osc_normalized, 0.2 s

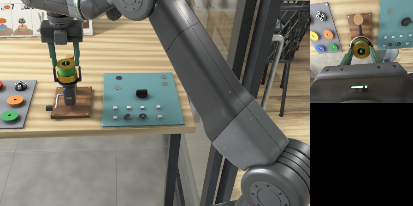R 662 338 174, -1 0 -100, -20 -98 0, 54. Base. Camera -300 379 734, 76 -25 -60, -29 -96 4

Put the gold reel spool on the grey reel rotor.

[0.000, 0.000, -0.008, 0.004, -0.003, 0.000, -0.16, 0.000, 0.000, 0.000]
